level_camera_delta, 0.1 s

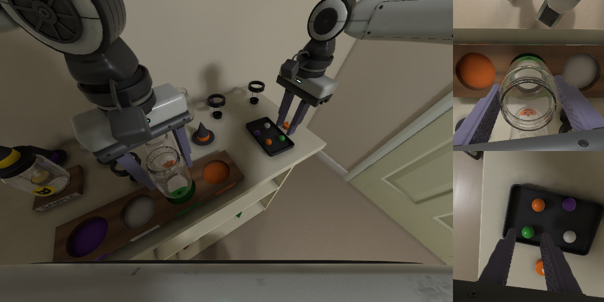R 184 324 349, 0 100 0, -50 0 87, 36. L -121 280 163, 0 100 0, -77 0 -63, 75. Base. Head 0 52. Camera 1308, 0 79 61, 100 0 0

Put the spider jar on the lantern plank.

R500503500500501500500 L500503500500499500490 B500500500 E499499
